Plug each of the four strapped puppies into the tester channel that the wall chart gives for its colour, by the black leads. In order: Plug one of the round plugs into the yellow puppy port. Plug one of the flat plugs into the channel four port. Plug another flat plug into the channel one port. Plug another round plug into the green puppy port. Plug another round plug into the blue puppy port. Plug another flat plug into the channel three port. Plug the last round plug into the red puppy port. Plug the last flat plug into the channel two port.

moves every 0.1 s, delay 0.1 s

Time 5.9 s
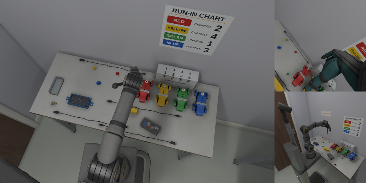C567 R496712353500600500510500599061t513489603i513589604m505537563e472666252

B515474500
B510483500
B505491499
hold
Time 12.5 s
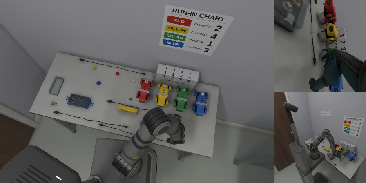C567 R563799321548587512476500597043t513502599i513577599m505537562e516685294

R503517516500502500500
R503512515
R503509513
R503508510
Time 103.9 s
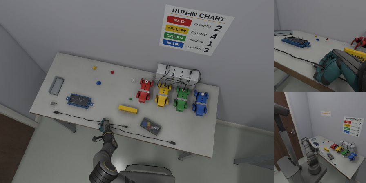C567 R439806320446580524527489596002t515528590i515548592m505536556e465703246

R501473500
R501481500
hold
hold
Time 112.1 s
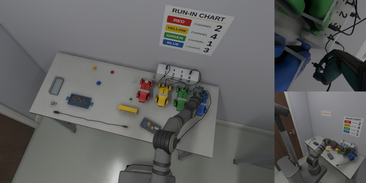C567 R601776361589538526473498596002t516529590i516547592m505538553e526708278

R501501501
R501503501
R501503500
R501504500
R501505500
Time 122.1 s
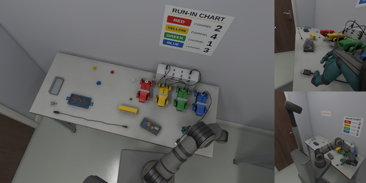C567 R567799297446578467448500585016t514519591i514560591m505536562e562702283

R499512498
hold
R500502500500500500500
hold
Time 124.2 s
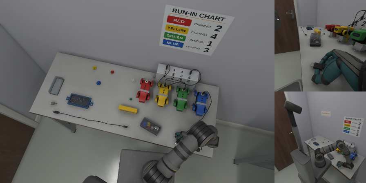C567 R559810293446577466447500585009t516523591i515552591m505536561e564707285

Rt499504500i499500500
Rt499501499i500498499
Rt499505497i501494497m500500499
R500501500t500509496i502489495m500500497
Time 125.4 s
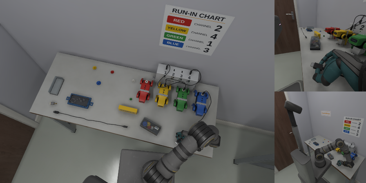C567 R559802293446577466447500585005t515525590i515550592m506536555e561699283

Rt501508496i502492495
Rt500505498i501495498
Rm500501499
hold
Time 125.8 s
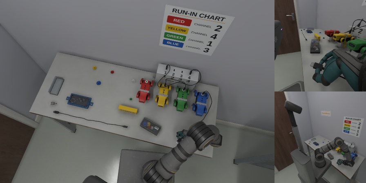C567 R559799293446577466447500585006t515525590i516550591m506537553e560698282

Ri501495497
hold
R501496503501501499500t500506497i501494496
R502490508503503498500
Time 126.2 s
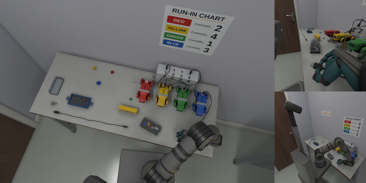C567 R559799293446577466447500585006t515525590i515550591m506538553e560698282

R503480515507505497500i501493497
R505470521510508495500
R508461526514510494500
R510455527516512492500
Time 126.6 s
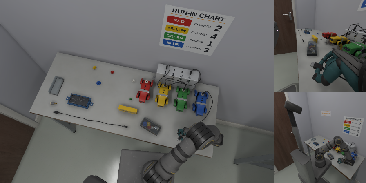C567 R560792298447581475452495588006t515525590i515550591m506538552e556690279

R513452526518512492500
R515452524519512491500
R516453522519512491500t500507497i501493496
R516455521518512491500t500506497
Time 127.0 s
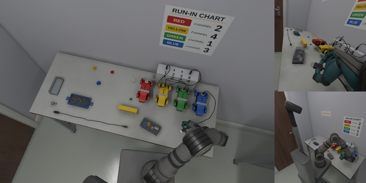C567 R565777307454589499463482591006t515525590i515550592m506538552e550680271

R514457520517513491500i501493497
R513458520516515491500
R510462522515516491500
R505468526514517491500
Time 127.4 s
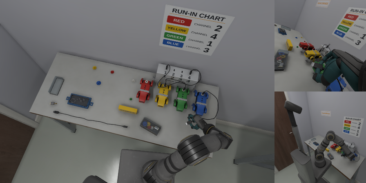C567 R570763314466591523474468591006t515525590i515549592m506538552e542673263

R500476532513517490500
R495484537512518489500
R492491542510518487500t501508497i502492496
R490497544508518486500t501510496i502491495
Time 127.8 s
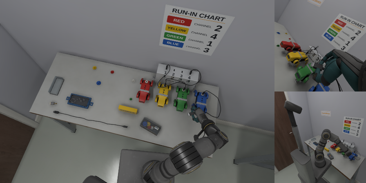C567 R571755326483590541488457589006t515525590i515549592m506538552e534669258

R491500546506517485500t501511495i502489494
R492502545504517484500t501513494i502488493
R493502544503517483500t501514493i503487492
R495502542501517483500t501515492i503487491
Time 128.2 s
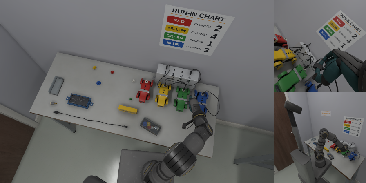C567 R569754339504588548496452588005t516525590i515549592m506538552e531669259

R497501539499516482500
R499501537497516482500
R500502534495515482500
R501502533493515482500
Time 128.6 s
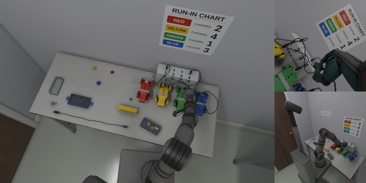C567 R569754353533584544504453588005t516526590i515549591m506538552e528670265

R502502532492514482500
R503502533491514481500
R503502535490514482500
R501502538489515483500e475522540
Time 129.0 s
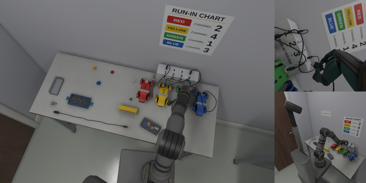C567 R571755363555578529510460591005t516526590i515548590m506538552e523673275

R499502542487515485500e474528542
R496503547486515488500
R494506549485513490500
R493510548486511493500
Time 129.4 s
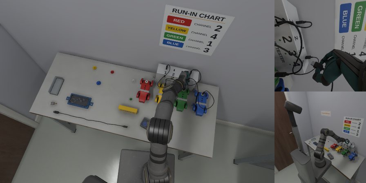C567 R572755376570571507520471593005t516526590i516548590m506538552e515683289

R495516542488509495500i502488494
R498520534491507497500
R501520525494504498500
R502517516
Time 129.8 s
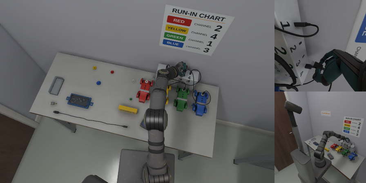C567 R570759388573568492528481594005t516526590i517549591m506538552e516694298

R502512509t501513494i500489494
R502507504t500508496i499493496
R501503502t500506497i498495498
Ri499495498
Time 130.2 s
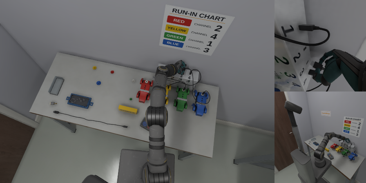C567 R571764393574567489530484594005t516526591i517549591m506538552e518701303

hold
hold
hold
R500502500499499494500
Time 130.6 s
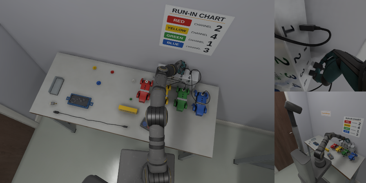C567 R571764393574567489529483594005t516526590i515549591m506538552e518701303

R500504500498498489500
R499506500498498489500
R500506500
R500506500
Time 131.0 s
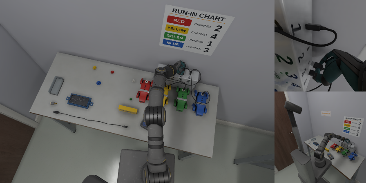C567 R571765393580559489526483595005t516526590i515549592m506538552e515704304

R501506500
R501505500
R500504500
R499503500
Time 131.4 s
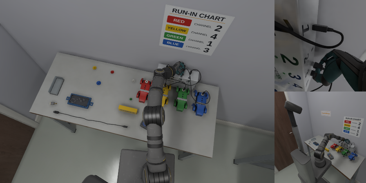C567 R571767393581558489526482595006t515526590i515550592m506538552e515705304

R498503500t501507497i501493496
R497504500t501508496i501491495
R496505500t501510496i502490495
R496505500t501511495i502489494
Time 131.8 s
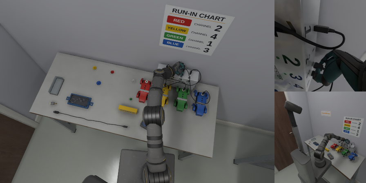C567 R571768393581558489526482595005t515526590i515550592m506538552e515705305

Rt502513494i503487492
Rt502514493i503486491
R500503500
hold
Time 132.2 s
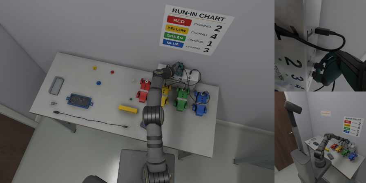C567 R570768393581558489526482595005t515526590i515550592m506538552e514706305

hold
R500505501t503516492i504483489
R500507501t503517491i504483488
R501508501500500501500
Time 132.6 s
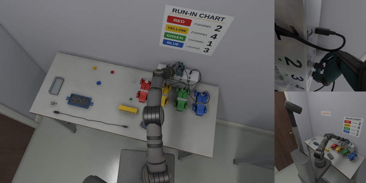C567 R570768393581558489526482595005t515526590i515550592m506538552e515706305

R501509501500500502500
R501509501500500503500
R501508501
R500508501
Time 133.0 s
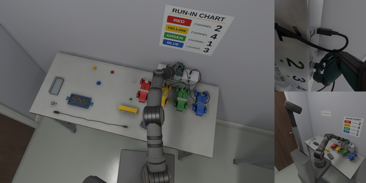C567 R570769393580559489526482595005t514526590i515550592m506538552e515707305

hold
hold
hold
R500505501
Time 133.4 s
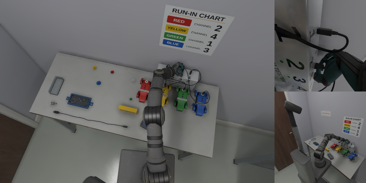C567 R570770393579560489526482595005t513527590i515550592m506538552e515707305

R501504502
R501503502
hold
hold
hold
